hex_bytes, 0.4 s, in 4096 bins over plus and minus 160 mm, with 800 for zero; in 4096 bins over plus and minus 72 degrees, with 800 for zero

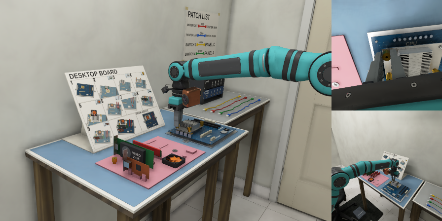R 73 375 1119, 1 100 0, 49 0 87, 16. Base. Camera 1225, 2 28 96, 100 -6 0

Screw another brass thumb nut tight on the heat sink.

7F97FB80380B8074D5B8E800800800
